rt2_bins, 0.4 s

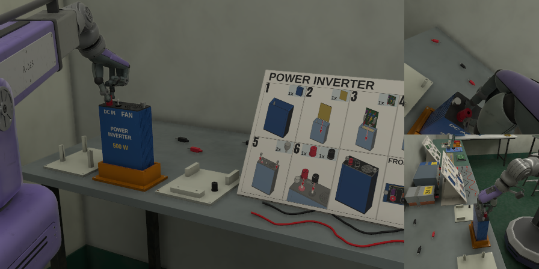R 765 31 219, 0 0 -100, 91 -41 0, 0, tips 10 36 121, 18 59 122, 6 35 82, -9 30 76, -17 31 65. Base. Camera -546 -453 535, 94 18 -29, 18 -98 -2

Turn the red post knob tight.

0 128 128 128 128 128 128 246 126 113 132 126 142 131 128 128 128 128 128 128 128 128 128 128 128 128
